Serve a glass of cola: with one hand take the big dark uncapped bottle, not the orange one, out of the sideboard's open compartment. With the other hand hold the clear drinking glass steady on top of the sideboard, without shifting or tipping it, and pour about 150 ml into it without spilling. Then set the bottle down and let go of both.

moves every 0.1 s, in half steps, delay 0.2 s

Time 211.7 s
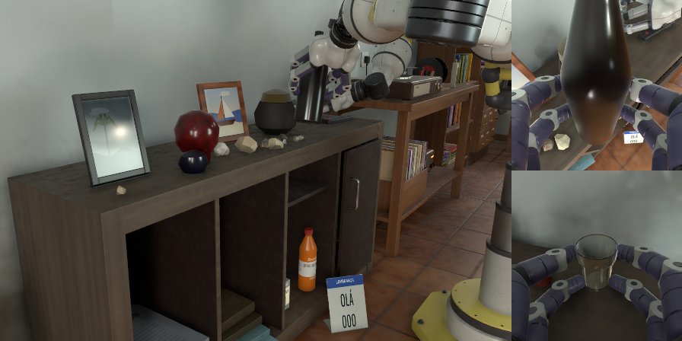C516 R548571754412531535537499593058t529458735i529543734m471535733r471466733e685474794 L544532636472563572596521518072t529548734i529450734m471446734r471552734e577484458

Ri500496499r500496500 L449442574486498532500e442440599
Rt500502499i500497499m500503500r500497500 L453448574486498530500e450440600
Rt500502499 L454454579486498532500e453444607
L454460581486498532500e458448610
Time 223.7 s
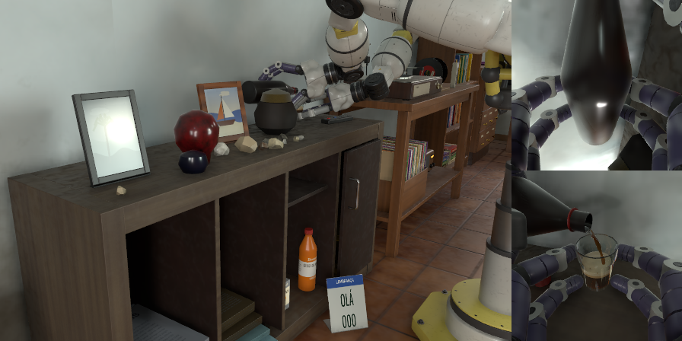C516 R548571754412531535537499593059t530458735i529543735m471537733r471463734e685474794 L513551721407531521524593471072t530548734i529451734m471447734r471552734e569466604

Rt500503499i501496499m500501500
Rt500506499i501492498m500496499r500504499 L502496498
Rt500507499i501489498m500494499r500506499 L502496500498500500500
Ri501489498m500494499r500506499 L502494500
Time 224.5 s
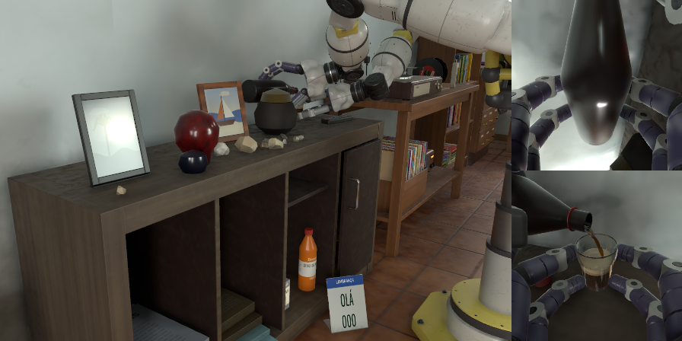C516 R548572754412531535537499593058t530458735i529542735m471535733r471466733e685474794 L514550721407530520524592470072t530548734i529451734m471447734r471552734e569466605

Rt500502500i501497499m500503501 L502496500
Ri501497499m500503500r500497500
Ri501497499
hold
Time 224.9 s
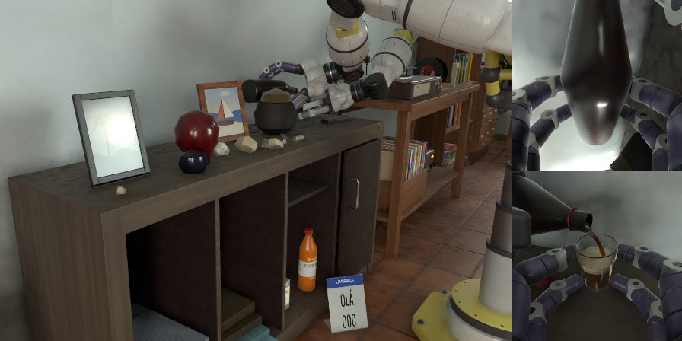C516 R548571754412531535537499593059t530458735i529543735m471538734r471462734e685474794 L514550721407530520524592470072t530548734i529451734m471447734r471552734e569466605

L500498500
Rt500503499i501495499m500499500r500501500
Rm500498500r500502500
Rt500504499i501494499
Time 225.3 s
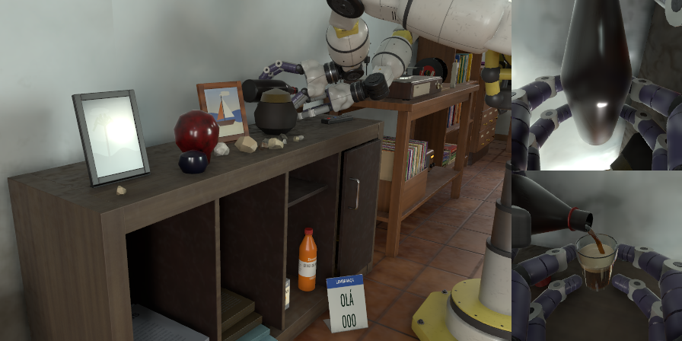C516 R548571754412531535537499593059t530458735i529543735m471540734r471460734e685474794 L514550721407530520524592470072t530548734i529451734m471447734r471552734e569466605

hold
Ri501495499
Rt500503499i501496499m500501500r500499500
Ri501497499
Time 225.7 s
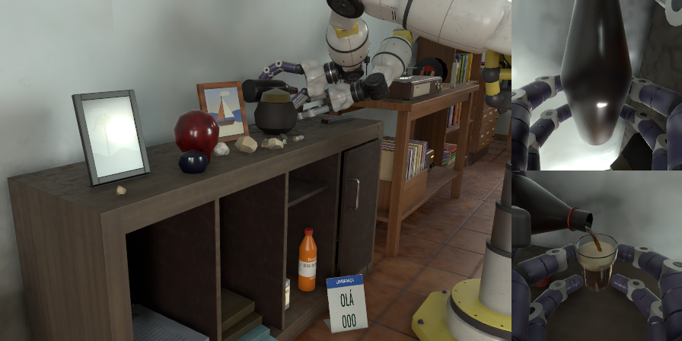C516 R548571754412531535537499593059t530458735i529543735m471538734r471462734e685474794 L514550721407530520524592470072t530548734i529451734m471447734r471552734e569466605

Rt500502499m500502500r500498500
Rt500503499i501495499m500500499r500500501
Rt500505499i501493499m500497499r500503500
Rt500508499i501489498m500493499r500507499
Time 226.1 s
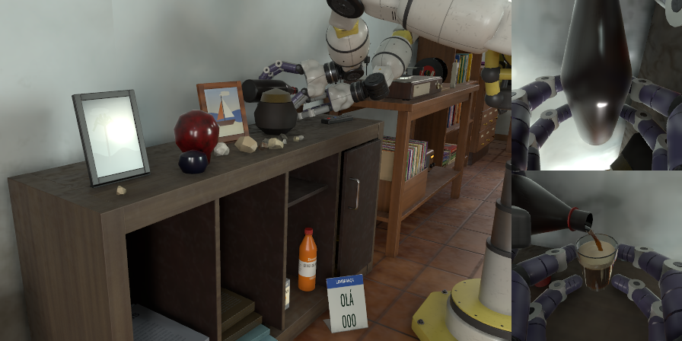C516 R548572754412531535537499593059t530458735i529543734m471539734r471461734e685474794 L514550721407530520524592470072t530548734i529451734m471447734r471552734e569466605

Rt500508498i501489498m500493499r500507498
Rt500506499i501491498m500497500r500502499
Rt500505499i501493499m500502500r500498500
Rt500504499i501495499m500504501r500496501
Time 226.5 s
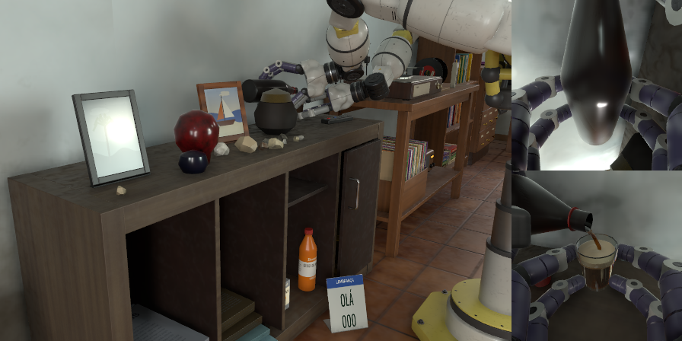C516 R548572754412531535537499593057t530459735i529542734m471534733r471467733e685474794 L514550721407530520524592470072t530548734i529451734m471447734r471552734e569466605

Rt500503499i501496499m500504501r500496501
Rt500502499i501496499m500504501r500496501
Ri501497499
Ri501497499m500502500r500497500 L500496500507500495500
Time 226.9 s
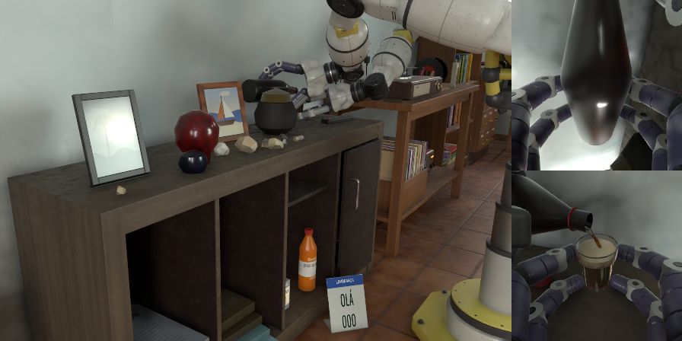C516 R548571754412531535537499593059t530458735i529543735m471537734r471463734e685474794 L514550721407530520524592470072t530548734i529451734m471447734r471552734e569466605

Rt500504499i501495499m500499500r500501500 L500496500512500488500
Rt500506499i501492498m500496499r500504499 L500494498517500485500
Rt500508498i501489497m500493498r500507498 L500492498519502483500
Rt500507499i501490498m500495499r500505499 L500492500524502480500
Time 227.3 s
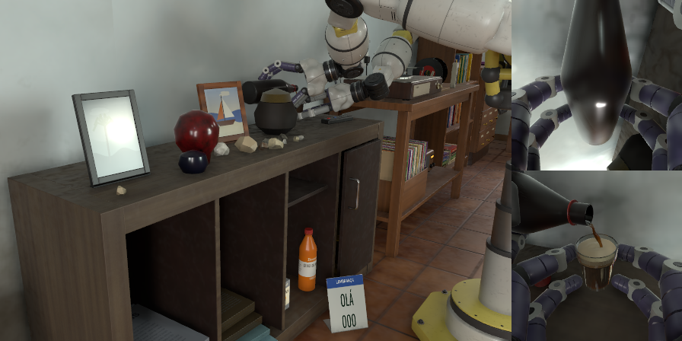C516 R548571754412531535537499593059t530458734i529543734m471539734r471461734e685474794 L514550721409534521529592475072t530548734i529451734m471447734r471552734e568466603

Rt500505499i501492499m500499500r500501500 L498492500525500478500
Ri500494499m500502501r500498501 L504492503525500478500
Ri500494499r500497501 L507486505527502477500
Rt500504500i500495500m500503501r500497501 L513470507529508477500
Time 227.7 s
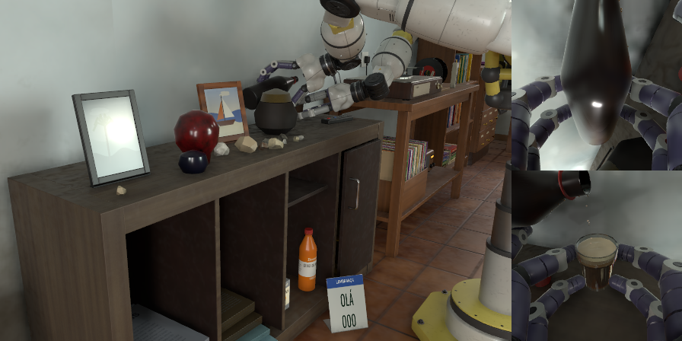C516 R548572754412531535537499593058t530459735i529542734m471534733r471466733e686474794 L514550722414543528543590490072t530548734i529451734m471447734r471552734e563467594

Ri500496500r500497501 L521450506530512479500
Rt500503499m500503500 L532444504530514481500
Rm500502500r500498500 L540448504530514479500
Ri500496499m500502500r500498500 L545462498529512477500
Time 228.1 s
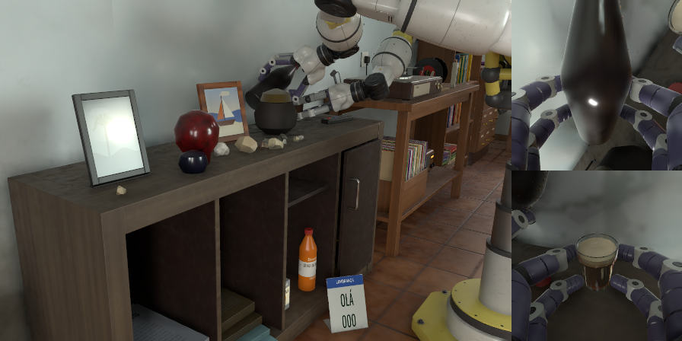C516 R549571754412531535536499593059t530459735i529543735m471537734r471463734e686474794 L518543724424550542557582506072t530548734i529451734m471447734r471552734e557467580

L550472495527512477500
Rt500502500 L555482488527510477500
L556490482527510475500
Rt500503500 L559496477526510472500
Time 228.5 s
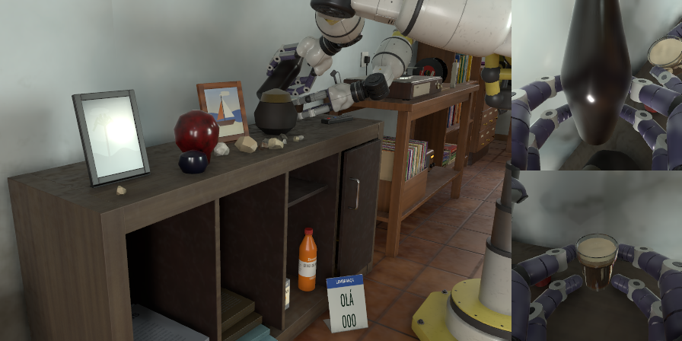C516 R549571754412531535536499593059t530459735i529543735m471539734r471461734e686474794 L528536724437552558572568517072t530548734i529451734m471447734r471552734e553470565

L561502471524510470500e486542422
L564508465524510470500e490542417
L565516458522510470500
L564522453521508467500
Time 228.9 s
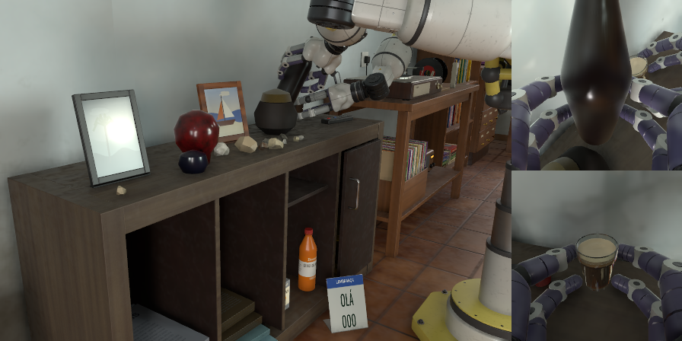C516 R549571754411531535536499593059t530459735i529543735m471539734r471461734e686474794 L541536719452552570585547523072t530548734i529451734m471447734r471552734e549478549

L564526455521508467500
Rt500502499 L563532459521510467500e501562419
Re500498500 L562534461518510469500e507560424
L553534467515510472500e509556434
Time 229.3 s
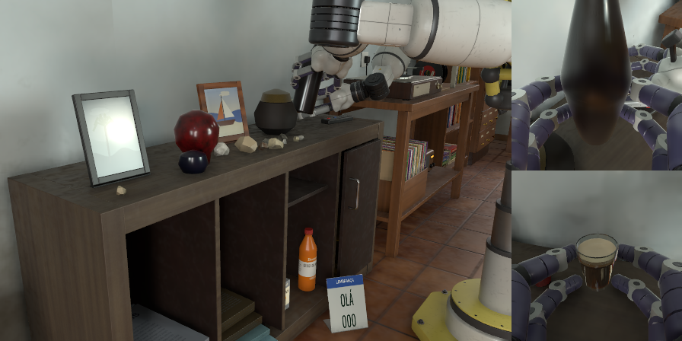C516 R549571754411531535536499593059t530459735i529543735m471539734r471461734e686474794 L555540710467550580594522524072t530548734i529451734m471447734r471552734e547489532

L543534476512508478500e508548449
Rt500504499i500496499m500499500r500501500 L525534488507506487500e505538473
Ri500495499 L513536496e502526488
L504530499e502520500
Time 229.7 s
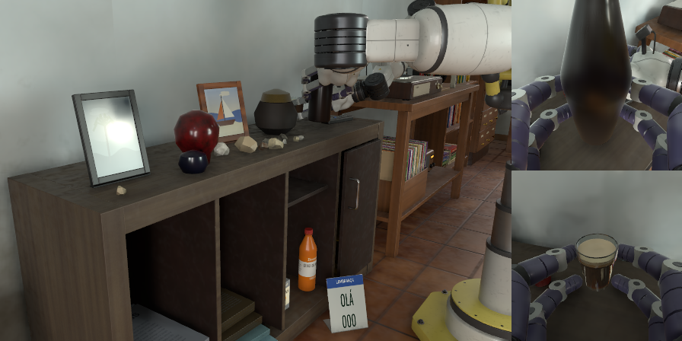C516 R548571754412531535536499593059t530458735i529543735m471539734r471461734e686474794 L565547704480546587598502521072t530548734i529451734m471447734r471552734e548501519

L500524498500500500500e502518500
L500516498e500508498
Rt500503500i500496499m500501500r500499500
hold
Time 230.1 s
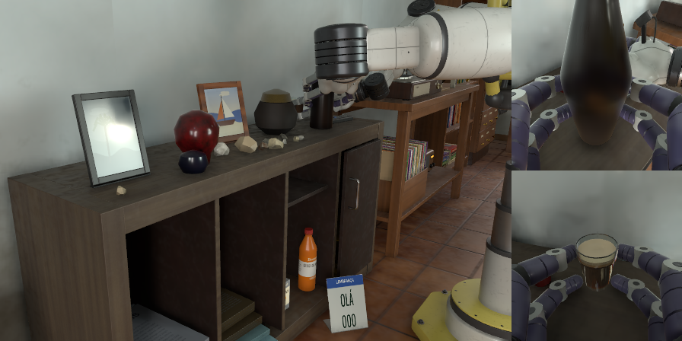C516 R548571754412531535537499593059t530459735i529543735m471538734r471462734e685474794 L566554704482546587598501520072t530548734i529451734m471447734r471552734e549507518

hold
hold
Rt500502499
hold
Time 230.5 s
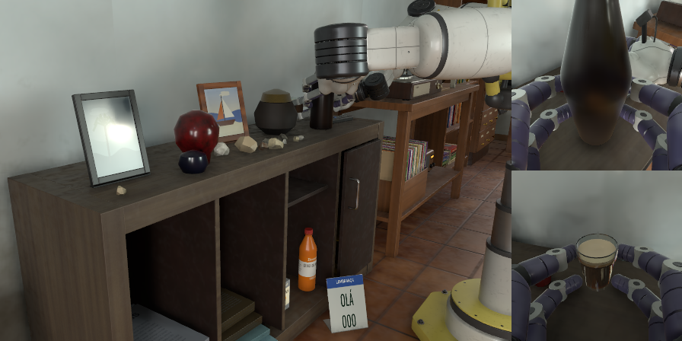C516 R549571754412531535537499593059t530459735i529543735m471539734r471461734e685474794 L566554704482546587598501520072t530548734i529451734m471447734r471552734e549507517

Ri500497499
Ri500496499
Rt500504499i500495499m500498500r500502500
L502506500t500477494i500534491m500536491r500464491
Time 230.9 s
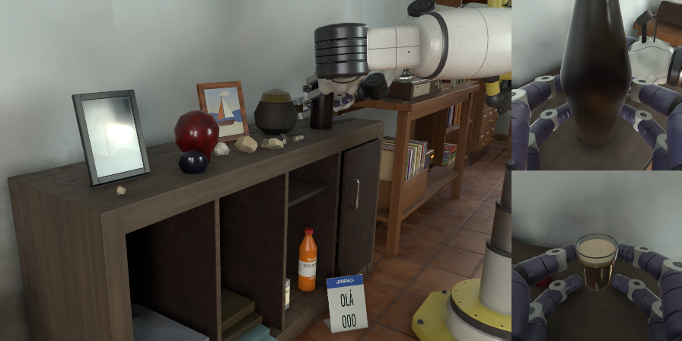C516 R548571754412531535537499593059t530458735i529543735m471539734r471461734e685474794 L566554704482546587598501520072t530548734i529451734m471447734r471552734e549507517

Rt500502500i500498500m500499500r500501500 Lt500489498i500516497m500517497r500484497
Rt500499500i500501500m500502500r500498500 Lt500501500i500500501m500499500r500501500
Rt500497500i500503500m500504500r500496500 Lt500503500i500498500m500498500r500502500
Rt500495500i500505500m500506500r500494500 Lt500504500i500497500m500496500r500504500
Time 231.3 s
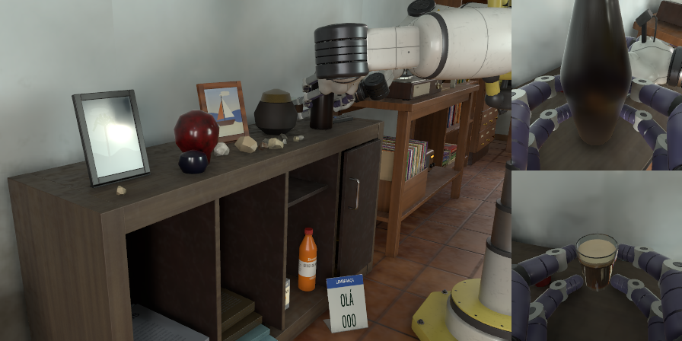C516 R548571754412531535537499593059t530458735i529543735m471538734r471462734e685474794 L566554704482546587598501520073t530549734i529450734m471446734r471553734e549507518

Rt500488500i500512500m500514500r500486500 L500504500t500514500i500487499m500488500r500512500
Rt500478500i500522500m500525501r500475501 Lt500525500i500472499m500475500r500525500
Rt500481499m500522500r500478500 Lt500527500i500472499m500475500r500525500
Rt500489500m500514500 Lt500517500i500483500m500486500r500516500
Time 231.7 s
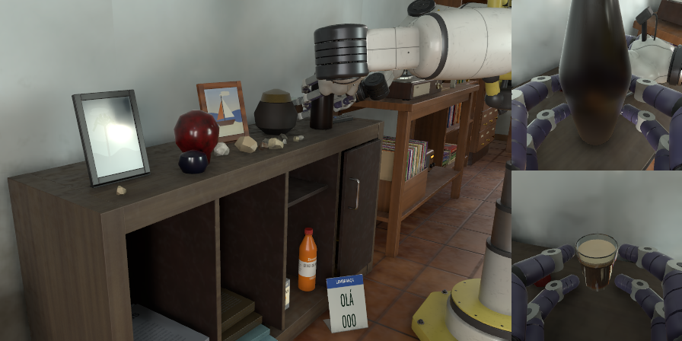C516 R548571754412531535537499593079t530448735i529552735m471549734r471451734e685474794 L566554704482546587598501520094t530560734i529440735m471437735r471562734e549507518

Lr500506500
Rt500499500r500498500 Lr500501500
hold
hold
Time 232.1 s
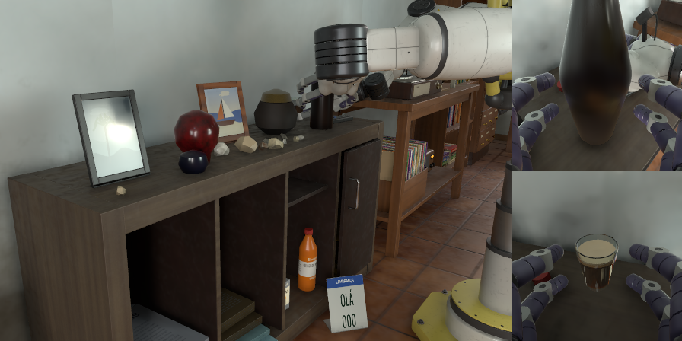C516 R548571754412531535537499593109t530432735i529568735m471567734r471433734e685474794 L566554704482546587598501520139t530582734i529417734m471418735r471582735e549507518

hold
hold
hold
hold
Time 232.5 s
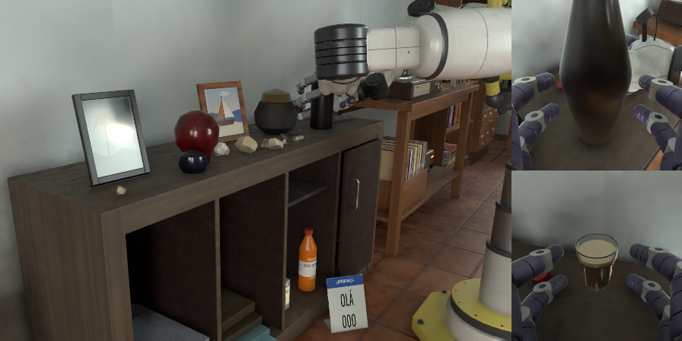C516 R548571754412531535537499593110t530432734i529568735m471567734r471432735e685474794 L566554704482546587598501520139t530582734i529417734m471418735r471582735e549507518

R511496496 L502496492
R524492490 L503490482
R539484487 L508482471
R547480487 L509480465
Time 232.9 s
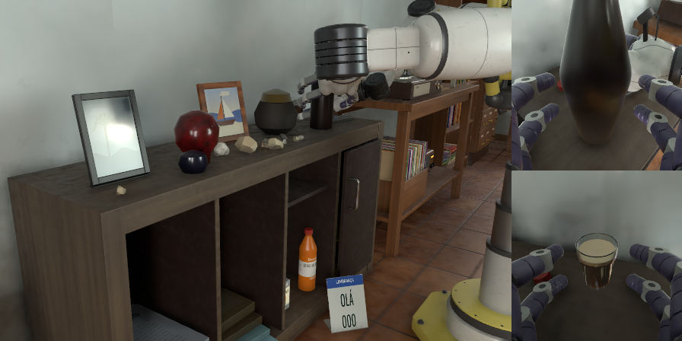C516 R550571753412531535536499593110t530432734i529568735m471567734r471432735e686474794 L566554703482546587598501520139t530582734i529417734m471418735r471582735e549507517

R560470485 L508474457
R575456482 L512464449
R581444481 L513450441e516458438
R579438481 L514440436e521448433
